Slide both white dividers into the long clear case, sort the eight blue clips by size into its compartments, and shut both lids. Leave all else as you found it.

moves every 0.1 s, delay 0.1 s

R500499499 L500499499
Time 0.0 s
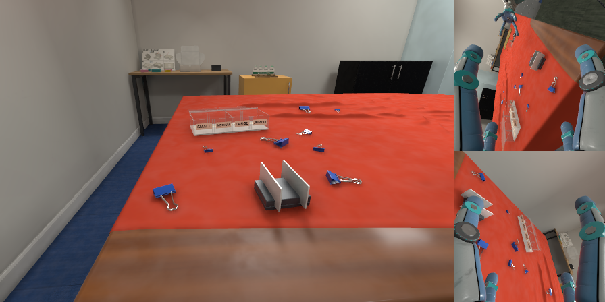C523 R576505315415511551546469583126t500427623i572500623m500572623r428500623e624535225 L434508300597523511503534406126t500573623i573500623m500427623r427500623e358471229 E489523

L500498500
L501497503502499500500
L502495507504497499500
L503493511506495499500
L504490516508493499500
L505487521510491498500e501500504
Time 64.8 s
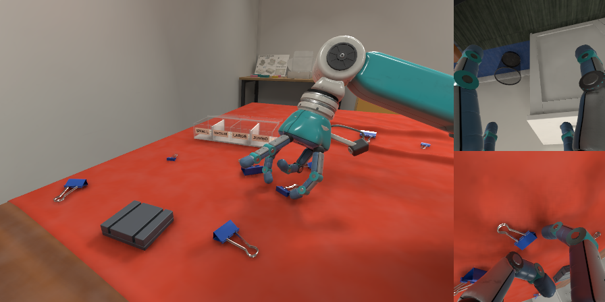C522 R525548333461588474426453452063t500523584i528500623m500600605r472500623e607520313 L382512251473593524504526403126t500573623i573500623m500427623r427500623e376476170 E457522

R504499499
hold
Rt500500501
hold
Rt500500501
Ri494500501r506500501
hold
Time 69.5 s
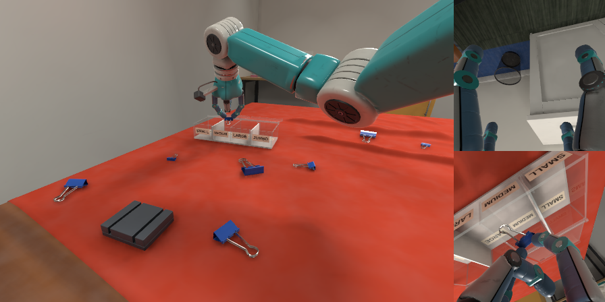C522 R502536411506589546511454588063t500523585i513500625m500600605r487500625e551509341 L382512251473593524504526403126t500573623i573500623m500427623r427500623e376476170 E457522

R500503501
hold
hold
hold
Ri506500500r494500500
hold
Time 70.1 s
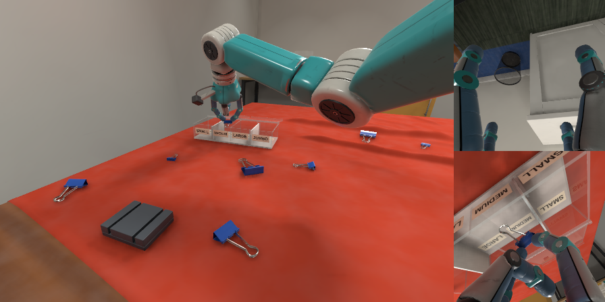C522 R502538411507588546513453587063t500524585i513500625m500600605r487500625e551509340 L382512251473593524504526403126t500573623i573500623m500427623r427500623e376476170 E457522

Ri506500500r494500500
Ri506500499r494500499
Ri506500499r494500499
Ri506500499r494500499
Ri507500499r493500499
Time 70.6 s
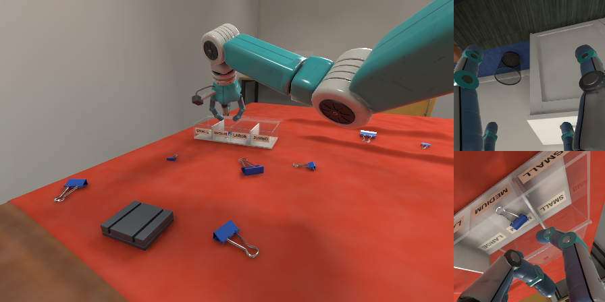C522 R502538411507588546513453587063t500524585i521500624m500600605r479500624e551509340 L382512251473593524504526403126t500573623i573500623m500427623r427500623e376476170 E457522

Ri506500500
Ri504500500r496500500
hold
hold
Rt500500499
R501497499t500500498
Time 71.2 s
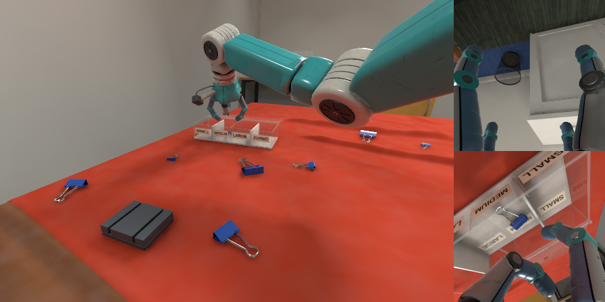C522 R502538411507588546513453587063t500523585i528500623m500600605r472500623e551509340 L382512251473593524504526403126t500573623i573500623m500427623r427500623e376476170 E457522

R502493498500498500500
R505488495500496500500
R512489486500490501500t500500501
R520493477500484500500
R526496470500480500500t500500502
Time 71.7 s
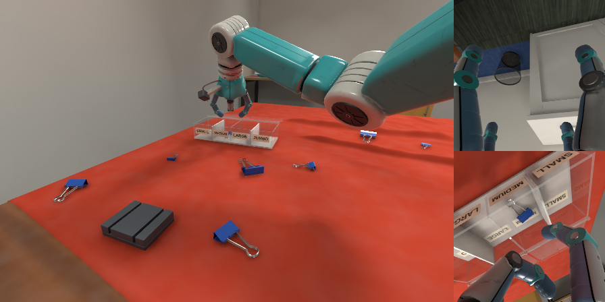C522 R505534407501588547503453588063t500524584i528500623m500600605r472500623e556510340 L382512251473593524504525403126t500573623i573500623m500427623r427500623e376476170 E457522

R529497467499477500500
R529499467499475500500
R528501468499474500500t500500498
R528501468500474500500
R529501467500474500500
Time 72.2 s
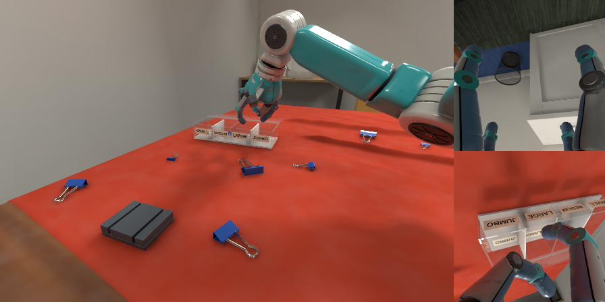C522 R520534390481588543464453580063t500524584i528500623m500600605r472500623e583515332 L382512251473593524504525403126t500573623i573500623m500427623r427500623e376476170 E457522

R529502466499473500500
R529502467499473500500
R527503469500474500500t500500501
R526504470500475500500
R527507469499475500500t500500502e527501469
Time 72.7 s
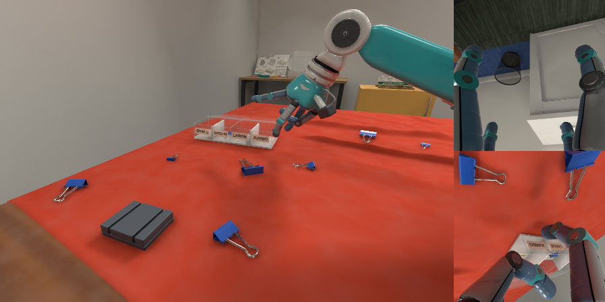C522 R535536372462588529429453553063t500524584i528500623m500600605r472500623e608514317 L382512251473593524504525403126t500573623i573500623m500427623r427500623e376476170 E457522

R528509468499475500500e524503467
R525510472500478500500
R519511478500482500500t500500498
R512512486500489500500
R506511493500495500500
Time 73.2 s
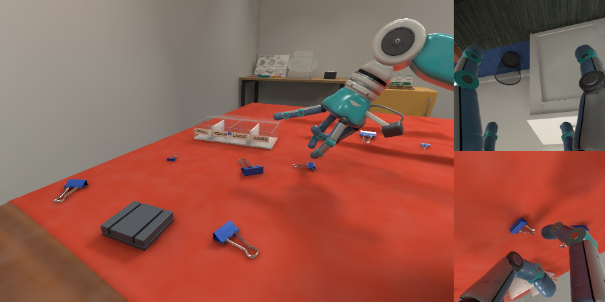C522 R548542357454588511415452521063t500524584i528500623m500600605r472500623e620515302 L382512251473593524504526403126t500573623i573500623m500427623r427500623e376476170 E457522

R502506498
Rt500500501
hold
Rt500500501
Rt500500501
R500503502500499499500
R499507504
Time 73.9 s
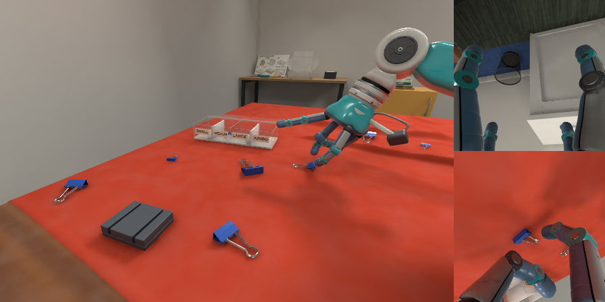C522 R549544356454588510414453519063t500524584i528500623m500600605r472500623e620516299 L382512251473593524504526403126t500573623i573500623m500427623r427500623e376476170 E457522

R499508504t500500499
R499507503t500499498
R500504501
hold
hold
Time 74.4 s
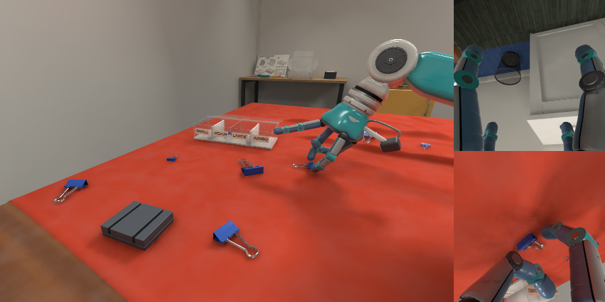C522 R548548358454588510413453518064t500523583i528500623m500600605r472500623e619517300 L382512251473593524504526403126t500573623i573500623m500427623r427500623e376476170 E457522

Rt500500501
Rt500501501i492500500r508500500
Rt500501502i494500501r506500501
Ri494500501r506500501
R500499500i494500501r506500501
Rt500500499i494500501r506500501
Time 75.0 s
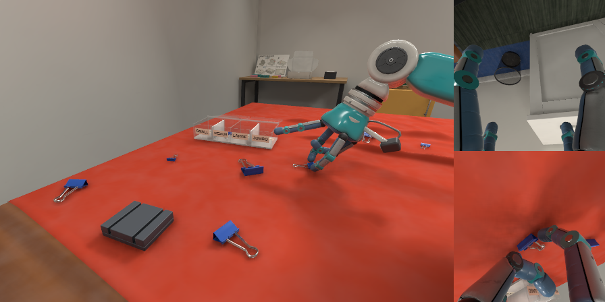C522 R548548358454588510413453518063t500524585i522500624m500600605r478500624e619517300 L382512251473593524504526403126t500573623i573500623m500427623r427500623e376476170 E457522

Rt500499498i493500500r508500500
Ri491500498r509500498
Ri490500497r510500497
Ri490500497r511500496
Ri490500497
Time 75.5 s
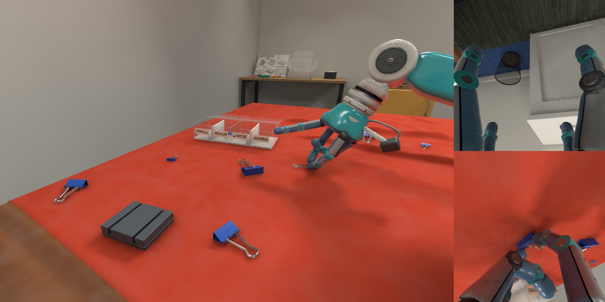C522 R548548358454588510414453518064t500523583i513500624m500600605r487500624e619517300 L382512251473593524504526403126t500573623i573500623m500427623r427500623e376476170 E457522

Ri489500496
Rt500501501i488500495
Ri487500493
R500499500t500501502i486500493
R500493501499501500500
R498486503499503500500
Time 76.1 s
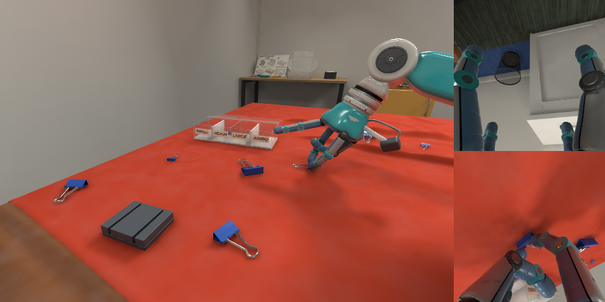C522 R548547358454588510414453519063t500524585i512500624m500600605r486500625e619516301 L382512251473593524504526403126t500573623i573500623m500427623r427500623e376476170 E457522

R492479507500509500500
R486475512500516500500
R481473518500521500500
R477473523500525500500
R475478525501526500500
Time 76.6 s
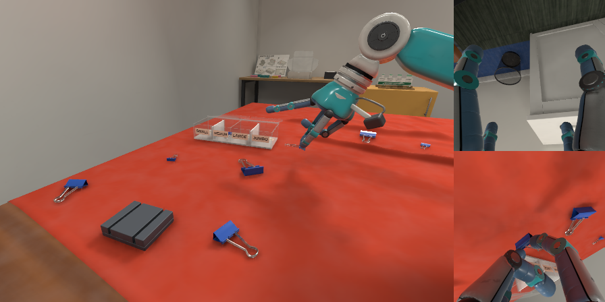C522 R541536365459589521422454541063t500524585i510500624m500600605r484500626e614512312 L382512251473593524504526403126t500573623i573500623m500427623r427500623e376476170 E457522

R473485526501526500500e472496533
R471491528500527500500e466499533
R470495530500527500500e462500531
R469497531500526500500e456501529
R469499531500526500500
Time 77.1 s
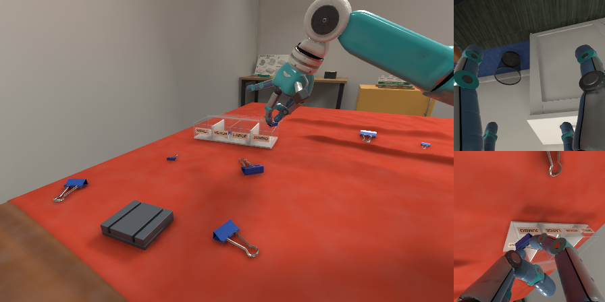C522 R527530379473589537448454572063t500524585i510500624m500600605r484500626e599511327 L382512251473593524504526403126t500573623i573500623m500427623r427500623e376476170 E457522

R470499530501526500500
R471500528501526500500
R470503529501525501500
R469506530501524501500
R473509527501521500500
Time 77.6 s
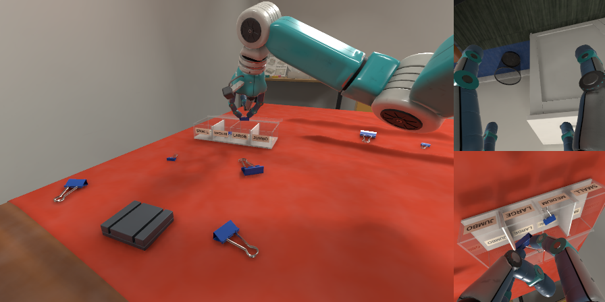C522 R510531396494589546488454588063t500524585i510500624m500600605r484500626e572511338 L382512251473593524504526403126t500573623i573500623m500427623r427500623e376476170 E457522

R479510521501518500500
R488511512501511500500
R494510505500505500500
R499506502
hold
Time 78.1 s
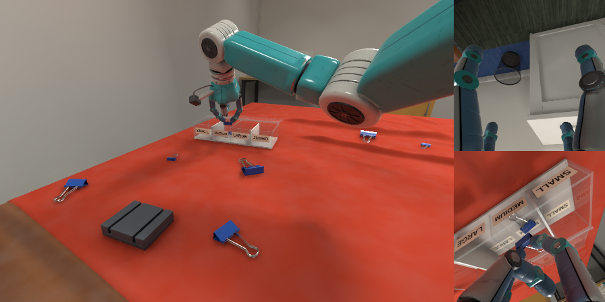C522 R501538406507589546512454588063t500524585i510500624m500600605r484500626e553510341 L382512251473593524504526403126t500573623i573500623m500427623r427500623e376476170 E457522

hold
hold
Ri506500500r493500500
hold
Ri506500500r494500499
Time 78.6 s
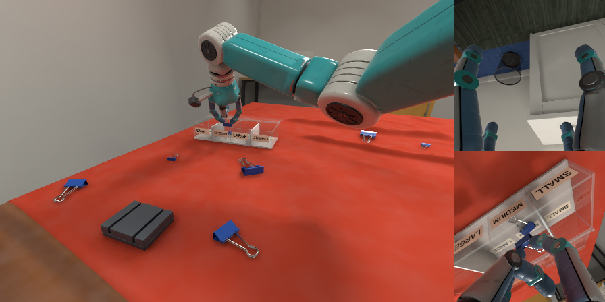C522 R501538406507589546512454588063t500524585i510500623m500600605r483500626e553510340 L382512251473593524504526403126t500573623i573500623m500427623r427500623e376476170 E457522

Ri506500500r494500499
Ri506500500
Ri507500500r497500499
Ri508500500r499500499
hold
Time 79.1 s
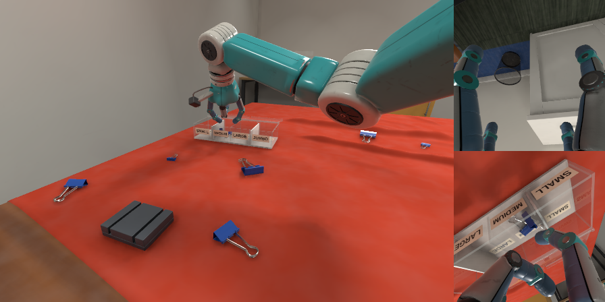C522 R501538406507589546512454588063t500524585i519500623m500600605r476500624e553510340 L382512251473593524504526403126t500573623i573500623m500427623r427500623e376476170 E457522

hold
hold
hold
Rt500500499
R499495498
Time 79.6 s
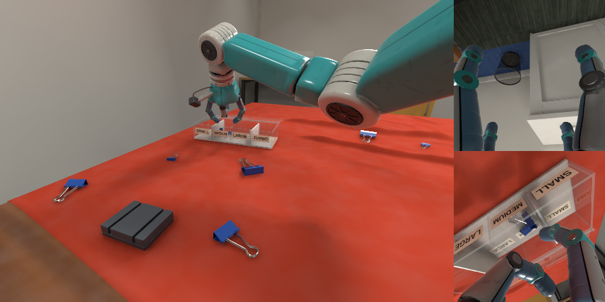C522 R501538406507589546512454588063t500524585i525500623m500600605r475500624e553510340 L382512251473593524504526403126t500573623i573500623m500427623r427500623e376476170 E457522

R497489495
R491487488
R485490478500501500500t500500501
R478495469
R472499463501501501500
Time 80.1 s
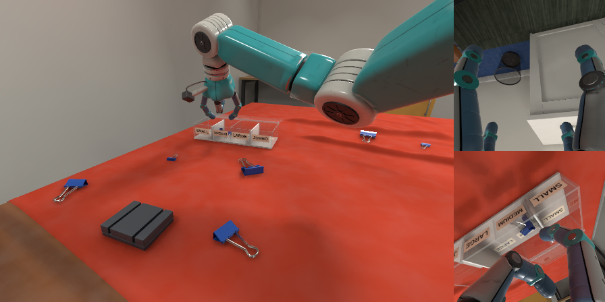C522 R497534401507589546513454588063t500524585i525500623m500600605r475500624e551510340 L382512251473593524504526403126t500573623i573500623m500427623r427500623e376476170 E457522

R469501459t500499499
R470503458500501500500t500499498e480509492
R470505459
R470507459
R472510463500501500500
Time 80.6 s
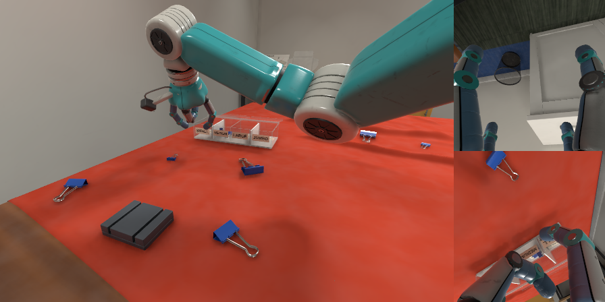C522 R479536377507588546514453587064t500523583i525500623m500600605r475500624e538517334 L382512251473593524504525403126t500573623i573500623m500427623r427500623e376476170 E457522

R477513470t500500501
R484514479
R492514487
R497510494t500501501
hold
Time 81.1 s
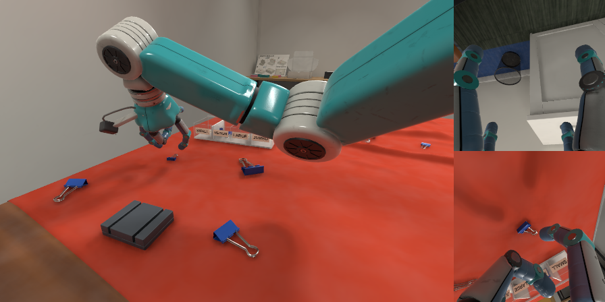C522 R469543365508588546515453587064t500523584i525500623m500600605r475500624e532521329 L382512251473593524504526403126t500573623i573500623m500427623r427500623e376476170 E457522

hold
Rt500500499
Rt500499498
R501501501
R501505502
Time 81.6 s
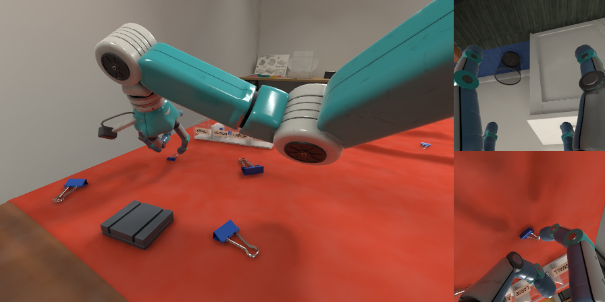C522 R469544365508588546515453587063t500524584i525500623m500600605r475500624e532521329 L382512251473593524504526403126t500573623i573500623m500427623r427500623e376476170 E457522

R501507503
R500507502t500500501
R500505501
Rt500500502
hold
